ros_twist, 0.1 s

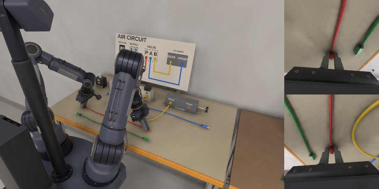R 380 -206 17, 0 -39 -92, 100 0 0, 16. L 379 245 15, -1 39 -92, -100 0 1, 14. Base. Camera -334 -563 728, 75 40 -53, 47 -89 -1

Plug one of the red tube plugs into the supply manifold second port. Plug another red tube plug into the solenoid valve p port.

right_twist: {linear: {x: 0.005, y: -0.009, z: -0.005}, angular: {x: 0.00, y: 0.00, z: 0.00}}
right_gripper: {position: 0.000}
left_twist: {linear: {x: 0.004, y: -0.009, z: 0.003}, angular: {x: 0.00, y: 0.00, z: 0.00}}
left_gripper: {position: 0.000}
cmd_vel: {linear: {x: 0.000, y: 0.000}, angular: {z: 0.00}}
